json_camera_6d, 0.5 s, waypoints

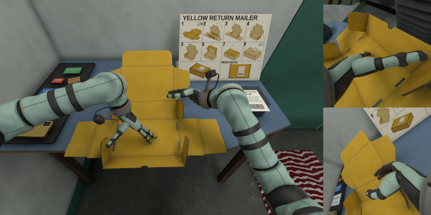R 33 -45 536, -98 6 17, 15 -23 96, 42, tips 13 12 104, 18 67 106, 3 66 105. L -123 104 526, -41 69 59, -91 -30 -28, 81, tips 92 13 55, 23 -120 82, 1 -137 75. Base. Head 0 35. Camera 1285, 0 -67 -74
{"right": {"position": [0.033, -0.045, 0.536], "rotation": [-0.096, -0.972, -0.216, 0.151, -0.229, 0.962], "gripper": 0.042, "thumb": [0.013, 0.012, 0.104], "index": [0.018, 0.067, 0.106], "middle": [0.003, 0.066, 0.105]}, "left": {"position": [-0.123, 0.104, 0.526], "rotation": [0.016, 0.657, -0.754, -0.910, -0.302, -0.282], "gripper": 0.081, "thumb": [0.092, 0.013, 0.055], "index": [0.023, -0.120, 0.082], "middle": [0.001, -0.137, 0.075]}, "base": [0.000, 0.000, 0.000], "head": [0.002, 0.612]}

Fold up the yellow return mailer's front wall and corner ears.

{"right": {"position": [0.033, -0.046, 0.536], "rotation": [-0.096, -0.972, -0.216, 0.152, -0.229, 0.962], "gripper": 0.042, "thumb": [0.013, 0.012, 0.104], "index": [0.018, 0.067, 0.105], "middle": [0.004, 0.066, 0.106]}, "left": {"position": [-0.124, 0.106, 0.527], "rotation": [0.018, 0.656, -0.755, -0.905, -0.311, -0.291], "gripper": 0.081, "thumb": [0.091, 0.013, 0.055], "index": [0.023, -0.120, 0.082], "middle": [0.009, -0.121, 0.094]}, "base": [0.000, 0.000, 0.000], "head": [0.001, 0.612]}
